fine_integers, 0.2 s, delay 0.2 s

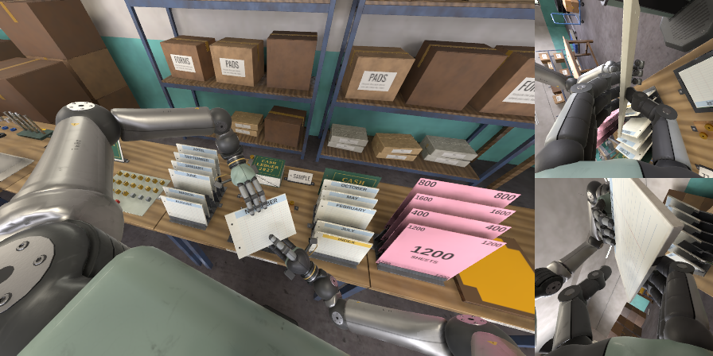R 352 120 253, 16 89 43, 41 33 -85, 35, tips 0 -28 145, 23 26 146, 0 26 147, -23 26 147. L 399 195 323, -46 -66 -59, 39 44 -81, 0, tips 0 9 143, 23 -8 147, 0 -8 147, -23 -8 146. Base. Camera 127 35 819, 60 27 -75, 41 -91 0
35241,11971,25342,-11359,-1030,-4753,3537,0,-2753,14496,2303,2558,14628,0,2554,14672,-2303,2580,14669,39860,19492,32272,-8594,-24527,12743,0,0,912,14323,2303,-821,14675,0,-827,14655,-2303,-826,14647,0,0,0

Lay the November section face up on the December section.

35368,12070,26056,-11350,-1038,-4749,3544,0,-2753,14543,2303,2613,14634,0,2545,14678,-2303,2571,14675,39808,19410,32308,-8591,-24520,12750,0,0,-788,13523,2303,879,13775,0,773,13855,-2303,661,13863,-11,-5,1
